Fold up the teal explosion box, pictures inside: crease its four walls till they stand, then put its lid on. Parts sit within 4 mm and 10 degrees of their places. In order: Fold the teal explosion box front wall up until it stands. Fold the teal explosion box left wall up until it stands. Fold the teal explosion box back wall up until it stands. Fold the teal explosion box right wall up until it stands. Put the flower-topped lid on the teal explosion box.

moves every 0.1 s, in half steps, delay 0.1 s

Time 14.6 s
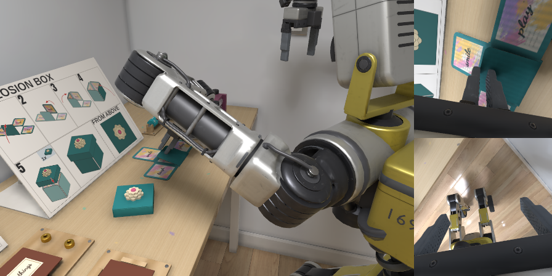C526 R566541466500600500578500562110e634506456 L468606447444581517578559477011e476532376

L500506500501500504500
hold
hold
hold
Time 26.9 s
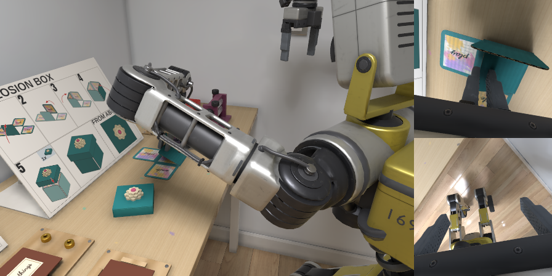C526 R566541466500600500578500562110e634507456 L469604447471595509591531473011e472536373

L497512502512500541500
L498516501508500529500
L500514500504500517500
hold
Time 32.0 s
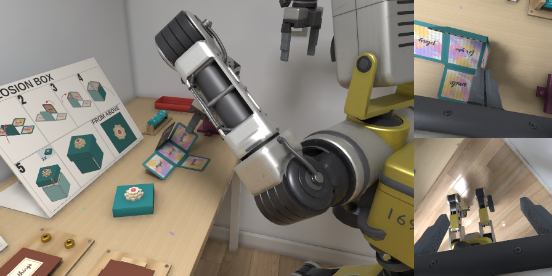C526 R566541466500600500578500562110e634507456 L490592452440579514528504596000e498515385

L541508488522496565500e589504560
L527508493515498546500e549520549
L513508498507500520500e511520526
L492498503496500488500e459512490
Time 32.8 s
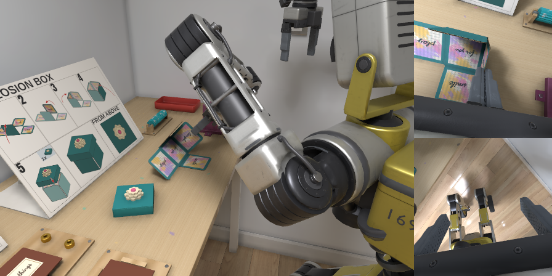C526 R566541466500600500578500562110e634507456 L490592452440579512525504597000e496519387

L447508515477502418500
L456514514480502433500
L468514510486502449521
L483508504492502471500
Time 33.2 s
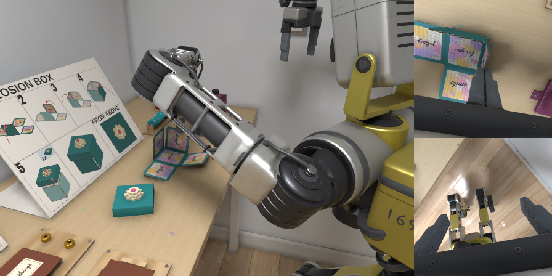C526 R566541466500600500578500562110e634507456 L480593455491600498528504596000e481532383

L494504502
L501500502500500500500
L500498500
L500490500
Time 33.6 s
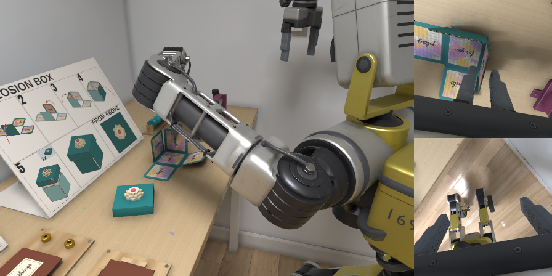C526 R566541466500600500578500562110e634507456 L478594455499600496529504596021e480537385

L502482499500504503500
L509474491496516508500
L517472483493532515500
L532478473487556524500
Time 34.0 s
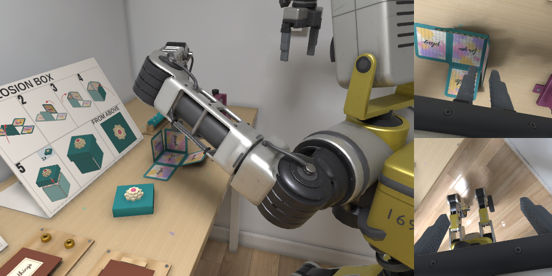C526 R566541466500600500578500562110e634507456 L480589453493600494540508591021e481534385

L543488464483574532500
L550496460481582535500
L550502460479586537500
L551516461479588537500e523466494
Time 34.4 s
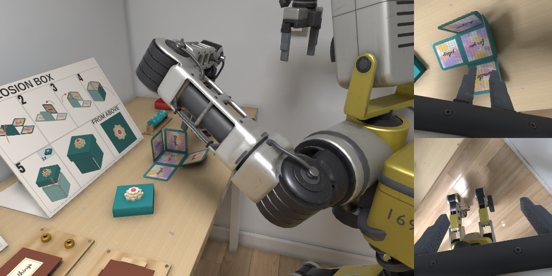C526 R566541466500600500578500562110e634507456 L489588446468594493575530559021e483528383

L552528463479588537500
L552536466481582535500
L548538471481574533500
L538530478486558525500
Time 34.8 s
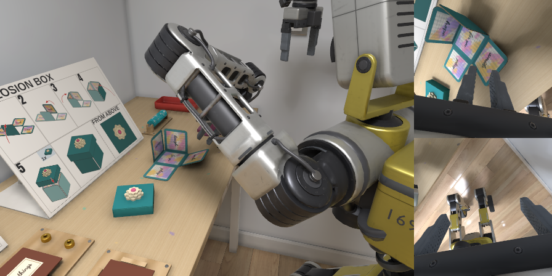C526 R566541466500600500578500562110e634507456 L501595438441580511580560495021e489521383

L525520487490538514500
L513510494496518505500
hold
hold
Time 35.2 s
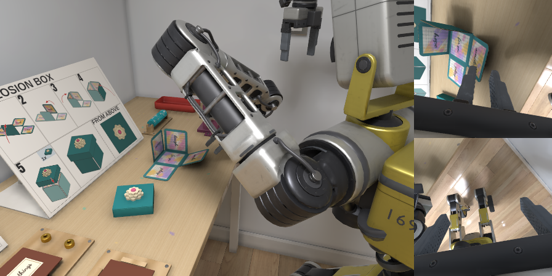C526 R566541466500600500578500562110e634507456 L504598436438577519573564478021e491521384

L500500500
L499502498
L495508496
L490516497
L486520500
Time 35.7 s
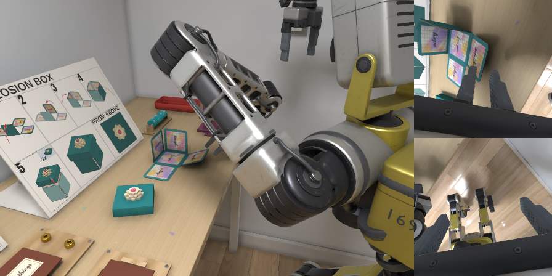C526 R566541466500600500578500562110e634507456 L503599436439577519574564478021e490522384

L482522503
L481518504
L482514505500500500496
L488508504
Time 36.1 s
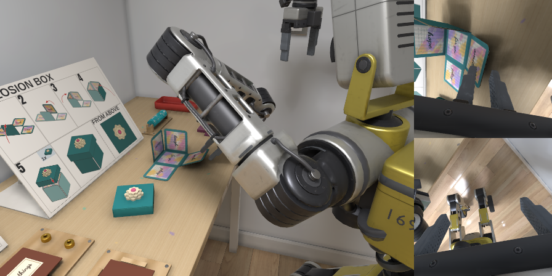C526 R566541466500600500578500562110e634507456 L499603437439577518574564478018e488524384

L496504501500500500496
L500500500
L500500500500500500496
hold
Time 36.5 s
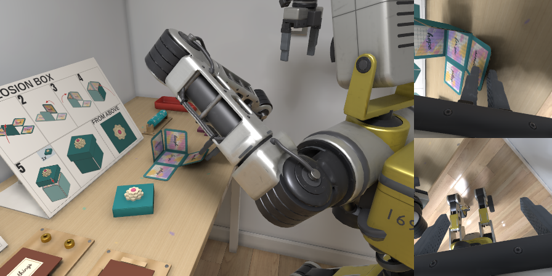C526 R566541466500600500578500562110e634507456 L499604437439577518574564478010e487524384

L500500500500500500497
hold
L500500500500500500497
hold
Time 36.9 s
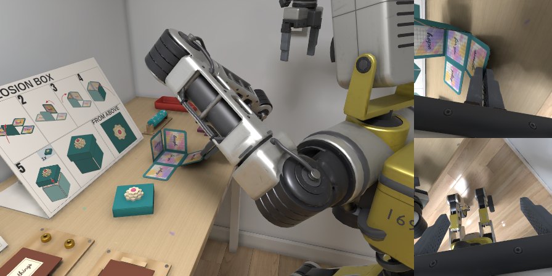C526 R566541466500600500578500562110e634507456 L499603437438577519573564479002e487524384

L500498500
L495488503498500497500
L489476505497500492500
L477470509497500485506
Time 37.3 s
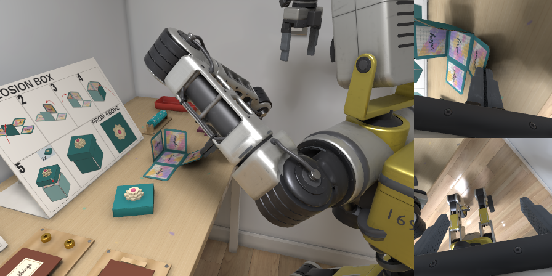C526 R566541466500600500578500562110e634507456 L498601437440578518575563478002e486524382

L468470510493500476500
L460474513485500454506
L459478514480500433500
L454486515476500421500
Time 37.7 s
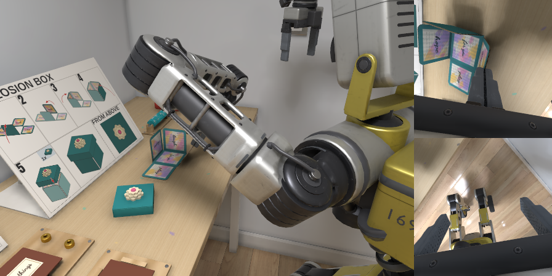C526 R566541466500600500578500562110e634507456 L491595440461591511588540474001e479525375

L454494515476502421500
L457504516479502425500
L462512515479500432500
L465520513484500450500
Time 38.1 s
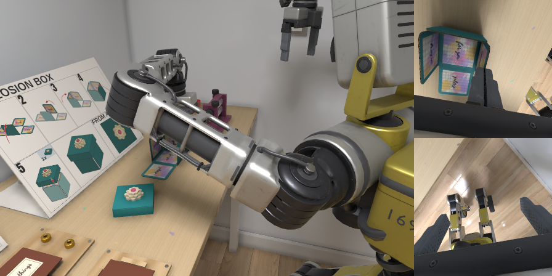C526 R566541466500600500578500562110e634507456 L482593443517598496594482472001e471538372

L468528510493502476500
L471536511498502501490
L473540510503500518506
L477544509505500528500
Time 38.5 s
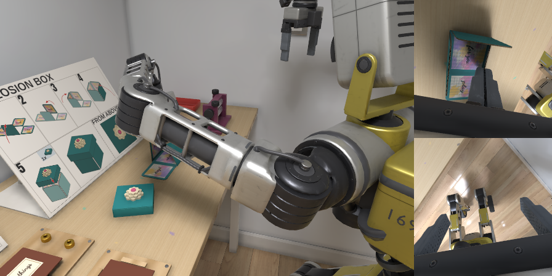C526 R566541466500600500578500562110e634507456 L473597445529595493592470473002e471546379

L482538505508502536500
L488520504507502531510e498478487
L496510501504500517507
hold
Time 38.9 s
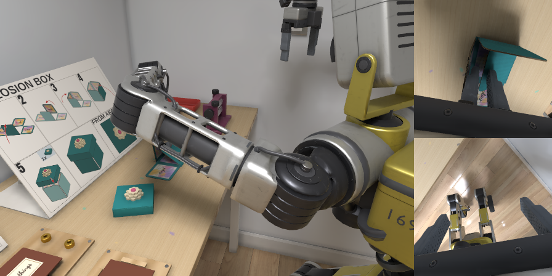C526 R566541466500600500578500562110e634506456 L471602446511599497595489471011e471544376

hold
L497500502504500517500
L492504503512500545500
L491508501518500563500
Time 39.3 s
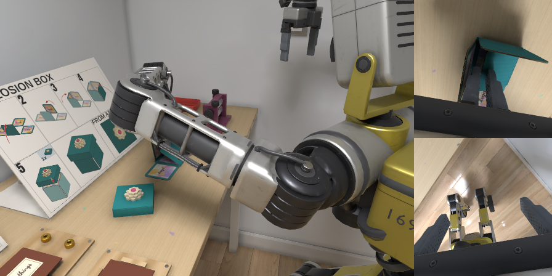C526 R566541466500600500578500562110e634506456 L470602447501600500596499472011e471543375

L494508502520500567500
L495510503517500559500
L497510502516500550500
L497512500513500540500
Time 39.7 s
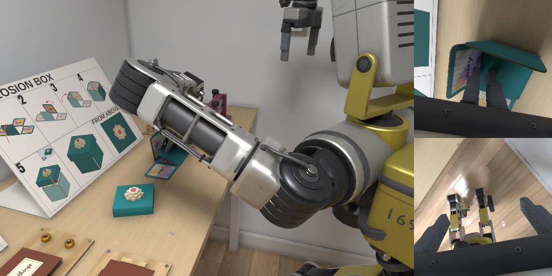C526 R566541466500600500578500562110e634506456 L468604447457589513586545474011e473534373

L498516501508500529500
L500514500504500517500
L500508500
hold
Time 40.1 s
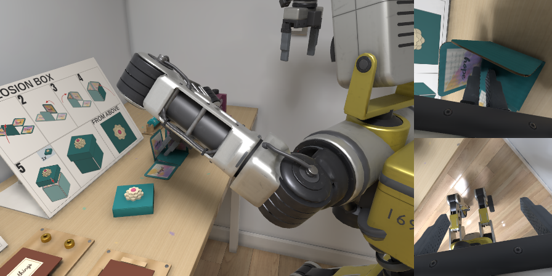C526 R566541466500600500578500562110e634506456 L468606447441579518575562478010e476533377

hold
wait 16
L502496499497498495500
L503486500495498486503
L504476499492500474500
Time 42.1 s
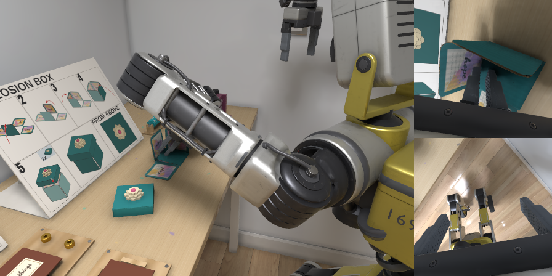C526 R566541466500600500578500562110e634507456 L469605447444581516578558477013e476532376

L508470497489500464508
L514464495486500456500
L523462494487500453500
L535466490488500452500
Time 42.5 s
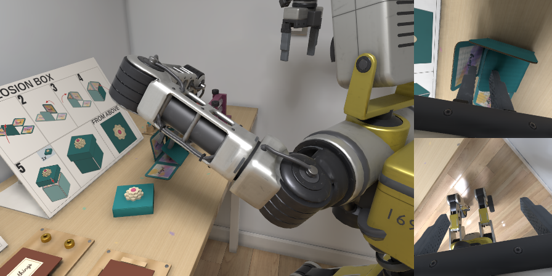C526 R566541466500600500578500562110e634506456 L472598446471595508591530473021e473533372

L545472488488500455500
L551484486489500466500e501500502
L551494486492500479503
L541500488
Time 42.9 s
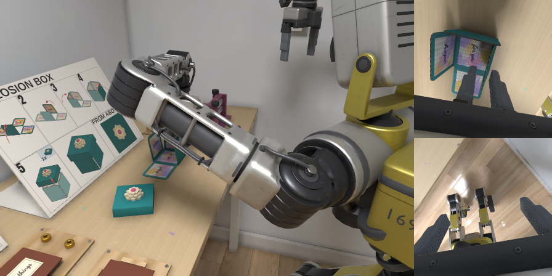C526 R566541466500600500578500562110e634506456 L481594444495600501596505472022e472534372

L526504492500500500476
L512504496
L503502498501500502500
hold
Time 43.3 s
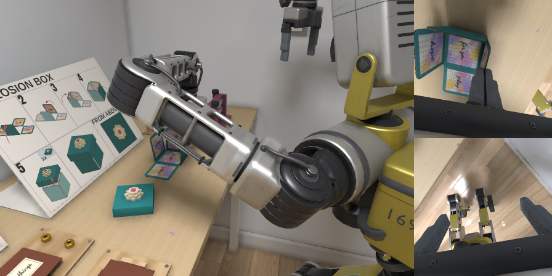C526 R566541466500600500578500562110e634506456 L485594442496600501596504472001e473533371

L500502500500496500500
L502502506500484500500
L502500513500466500500
L502500523500440500500
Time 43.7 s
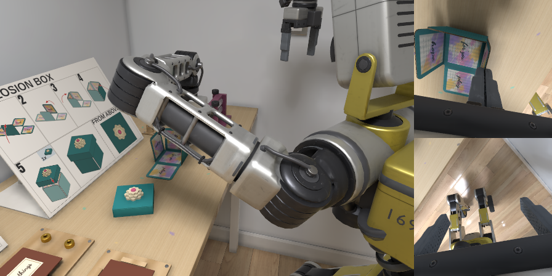C526 R566541466500600500578500562110e634506456 L486594443496600501599505484000e474533373

L499500530500418500500
L493500535503400500500
L487498534507392503500e525488529
L487496526514392510500e525474514
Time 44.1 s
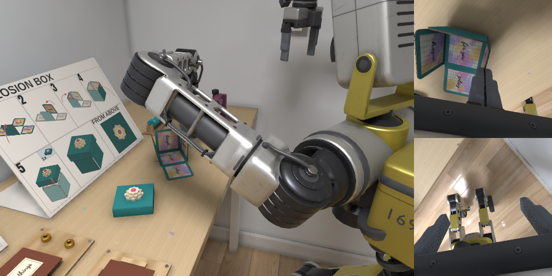C526 R566541466500600500578500562110e634507456 L484594450495600499586505551000e478531379

L492492520523398523500
L507490510532416541500
L520488501533436557500
L534494493532458570500e582442526
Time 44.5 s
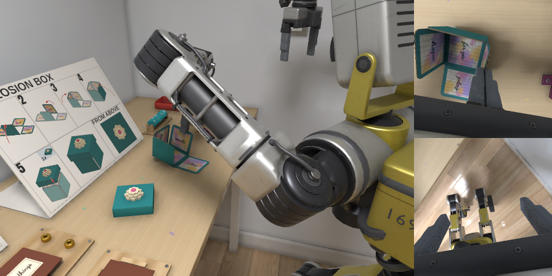C526 R566541466500600500578500562110e634506456 L485592453465593509538505592000e488520381

L543500492530474577500e597460547
L546506489526488572500
L542508490522496563500e599496560
L529508492515498546500e562514547
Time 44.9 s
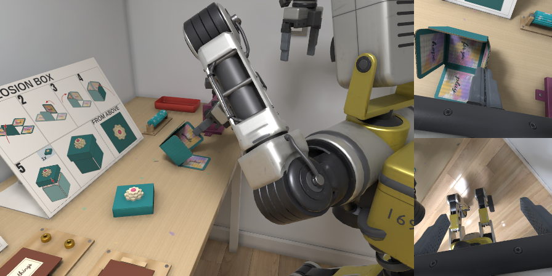C526 R566541466500600500578500562110e634506456 L494593450422560518525503597000e509515392

L512508496508500521500e520518525
L491498501496500488500e468504489
L473490507487500458500
L458490513480498433500
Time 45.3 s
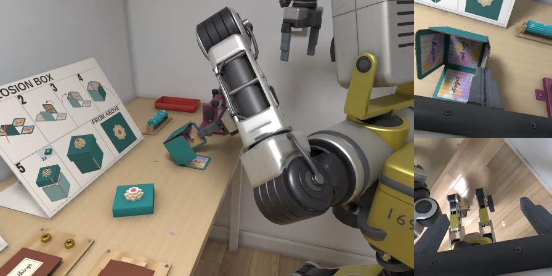C526 R566541466500600500578500562110e634506456 L494592451425564517525503597000e504516391

L448494517475500420500
L444500518476500417500
L447508515478500420500
L456514511482502432500
